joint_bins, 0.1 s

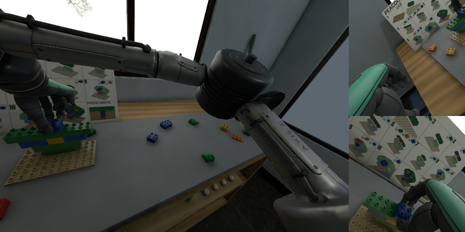R joints 133 8 -93 86 74 -85 83, 595 92 119, 0 1 -100, 100 -6 0, 26, tips 16 25 125, 25 65 126, 6 66 125, -10 43 56, -22 42 51. L joints 144 105 -74 121 100 -98 14, 400 419 217, -1 0 -100, -100 9 1, 53, tips 15 -13 125, 21 -81 125, 4 -81 126, -12 -82 122, -27 -84 109. Torso joints 70. Base. Head -28 12. Camera 257 -44 343, 72 -47 -52, -44 -88 18

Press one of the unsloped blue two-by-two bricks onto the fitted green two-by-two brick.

128 128 128 128 128 128 128 34 127 122 129 129 132 129 128 131 129 128 128 128 128 128 128 128 128 128 128 128 128 128 142 128 128 128 128 128 128 128 128 128 128 128 128 128 128 128 128 128 128 128 128 128
